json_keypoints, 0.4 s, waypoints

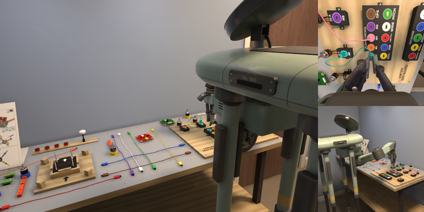R 580 -152 93, 0 0 -100, -100 1 0, 7. Base. Camera -332 513 539, 88 -35 -31, -38 -92 -5
{"arm": {"points": [579.8, -152.6, 212.8, 593.3, -152.4, 92.8, 566.2, -152.1, 92.9]}, "base": [0.0, 0.0, 0.000]}

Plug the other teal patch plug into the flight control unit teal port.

{"arm": {"points": [579.9, -136.6, 201.8, 592.3, -152.3, 82.8, 567.1, -152.1, 82.9]}, "base": [-0.2, -0.4, 0.000]}
